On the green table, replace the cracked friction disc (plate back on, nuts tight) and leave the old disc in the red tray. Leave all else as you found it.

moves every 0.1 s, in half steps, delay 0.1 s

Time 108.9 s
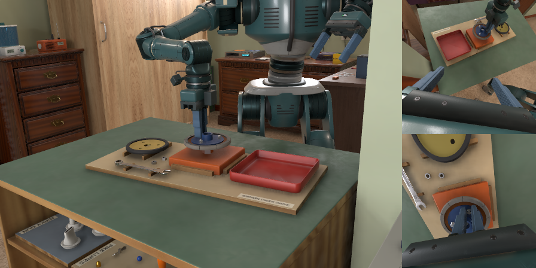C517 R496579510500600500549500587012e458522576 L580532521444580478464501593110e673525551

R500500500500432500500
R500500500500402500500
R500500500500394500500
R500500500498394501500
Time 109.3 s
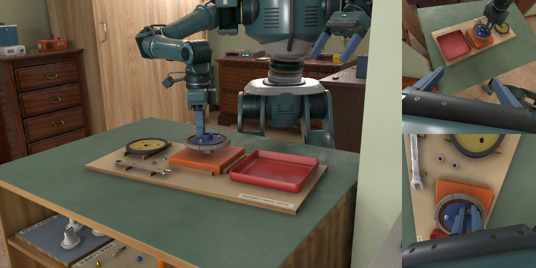C517 R496579510500600500499500600012e458521576 L580532521444580478464501593110e673525551

R500500500498392501500
R500500500500392500500
R501500502500392500500
R501500502500392500500
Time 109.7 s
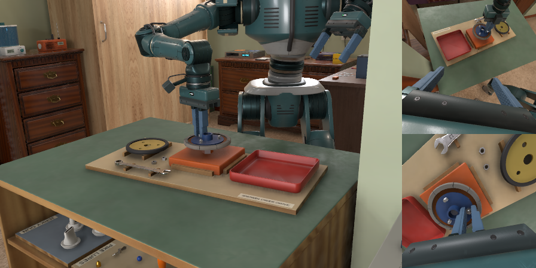C517 R496579510500600500427500569012e458519575 L580532521444580478464501593110e673525551

R501500502500392500500
R501500502498392501500
R500500500500392500500e497488499
R500500500500392500500
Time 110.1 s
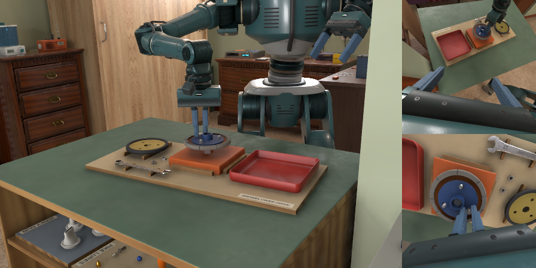C517 R496579510500600500400500495012e458518575 L580532521444580478464500593110e673525551

R500500500500392500500
R500500500500392500500
R500500500499392498500
R500500500499392498500
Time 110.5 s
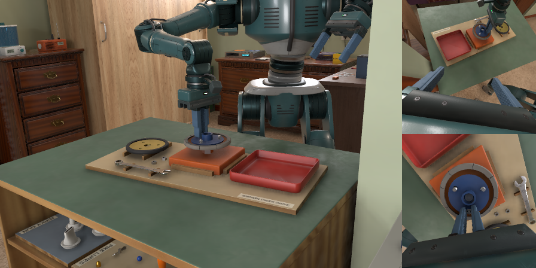C517 R496579510500600500434500425012e458516575 L580532521444580478464501593110e673525551

R500500500498392501500
R500500500498392501500
R500500500500392500500
R500500500500392500500
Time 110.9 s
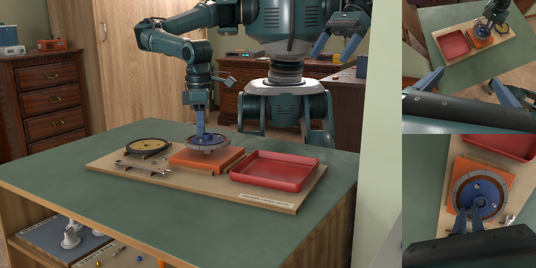C517 R496579510500600500509500400012e457515575 L580532521444580478464501593110e673525551

R499500498498392501500
R499500498498392501500e500488496
R499500498500392500500
R499500498500392500500
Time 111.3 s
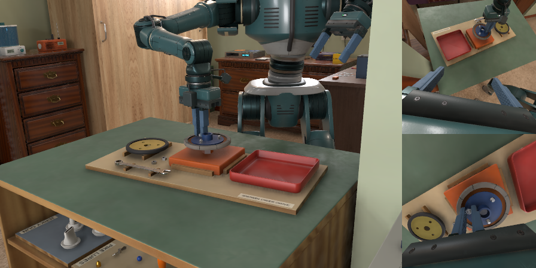C517 R496579511500600500578500438012e457513574 L580532522444580478464501593110e673525551

R499500498497392499500
R501500497497418499500
R501500497500460500500
R501500497500488500500
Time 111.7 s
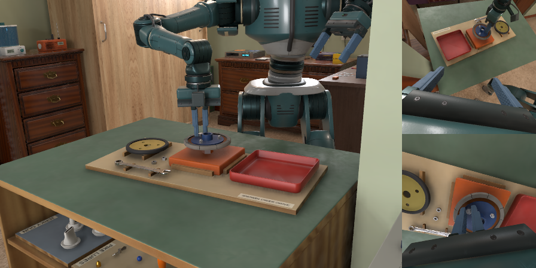C517 R496579511500600500600500499012e457512574 L580532521444580478464501593110e673525551

hold
hold
R501500497498502501510
R502500499498502501506
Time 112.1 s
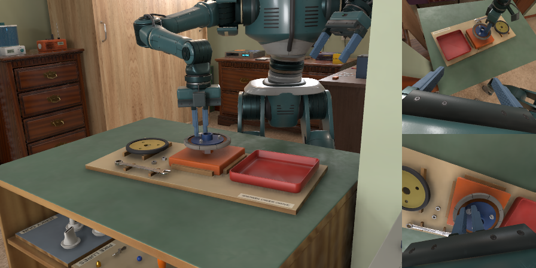C517 R496579511500600500600500502013e457512574 L580532521444580478464501593110e673525551

R500500500
hold
R500492500500508500500
R500478500502522499500
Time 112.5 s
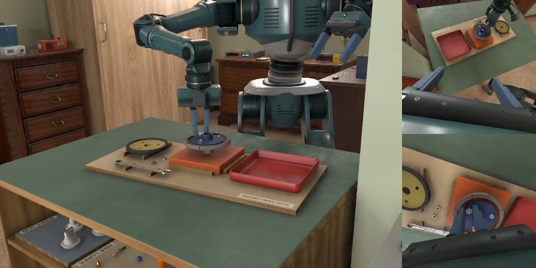C517 R496578510500600500600500500018e457512574 L580532521444580478464501593110e673525551

R500474500502548499500
R500486500500582500500
R501498502500604500500
R500502500502610499500
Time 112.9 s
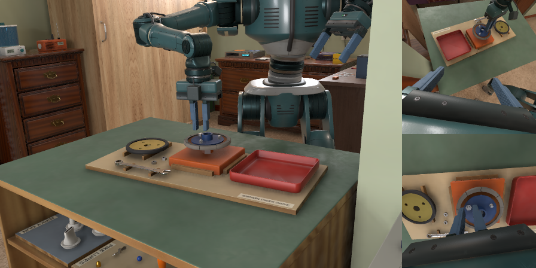C517 R496575510500600500590500456018e457511574 L580532521444580478464501593110e673525551

R500500500502612499500
R500500500500612500500
R500500500500610500500e500500500
R498500501500610500500
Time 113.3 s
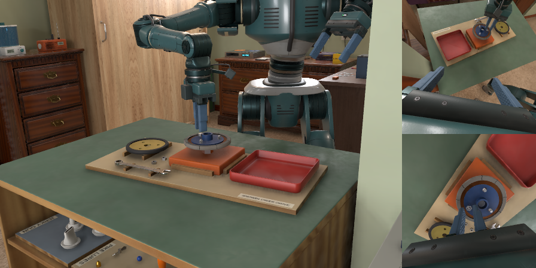C517 R496575510500600500528500404018e457513574 L580532521444580478464501593110e673525551

R500500500500610500500
R500502500502612499500
R500500500502612499500
R500500500500612500500
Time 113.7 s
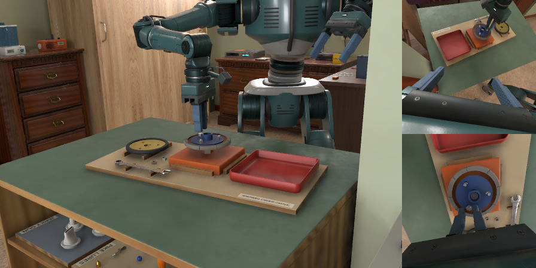C517 R496575510500600500448500414018e457513575 L580532521444580478464501593110e673525551

R500500500500610500500
R500500500502610499500
R500500500502610499500
R500500500501612502500
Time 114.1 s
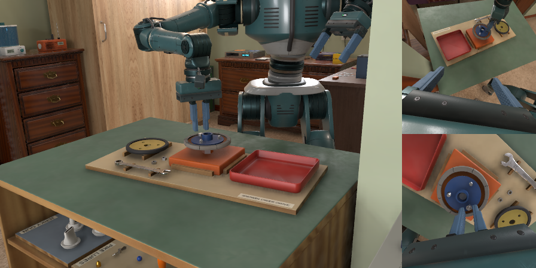C517 R496575510501600500402501480018e457515575 L580532521444580478464501593110e673525551

R500500500501612502500e500500500
R500500500500610500500
R500500500500610500500
R501500502502612499500
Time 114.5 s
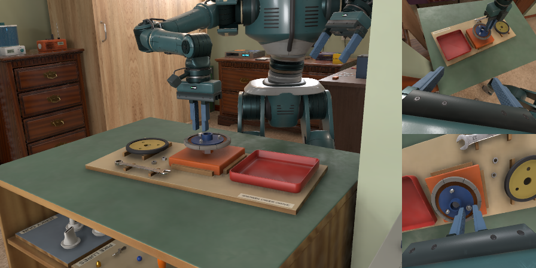C517 R496575510500600500419500559018e457516575 L580532521444580478464500593110e673525551

R500500500502610499500
R500500500500610500500
R500502500500612500500
R500500500502612499500
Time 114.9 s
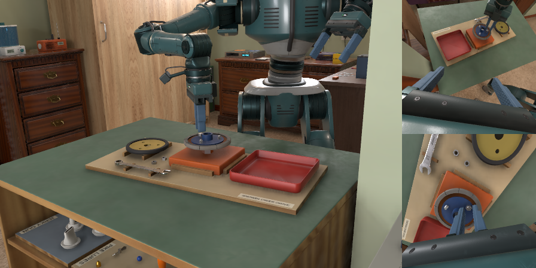C517 R496575511500600500488500599018e457518575 L580532521444580478464501593110e673525551

R500508500502594499500
R500522500500564500500
R500526500500534500500
hold
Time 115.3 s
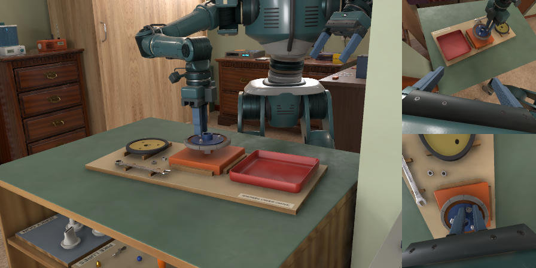C517 R496578511500600500547500589018e458520576 L580532521444580478464501593110e673525551

R500502500500502500500
hold
R500500500500500500489
hold
hold
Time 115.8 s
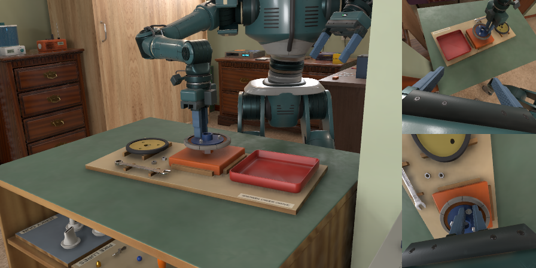C517 R496579511500600500549500587015e458521576 L580532521444580478464501593110e673525551

hold
R500500500500476500500
R500500500500434500500
R500500500500404500500
